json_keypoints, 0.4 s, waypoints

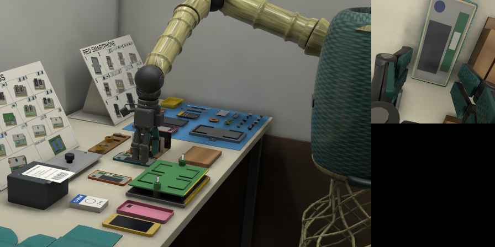R 692 94 835, 0 0 -100, -22 -97 0, 67. Base. Camera 373 1862 1494, 11 -95 -30, -99 -13 7
{"arm": {"points": [691.9, 93.9, 955.5, 701.5, 136.7, 835.6, 682.1, 51.9, 835.3]}, "base": [0.0, 0.0, 0.000]}

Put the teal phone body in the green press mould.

{"arm": {"points": [691.0, 94.4, 939.7, 700.9, 136.9, 819.8, 682.0, 52.0, 819.7]}, "base": [0.2, 0.0, 0.000]}
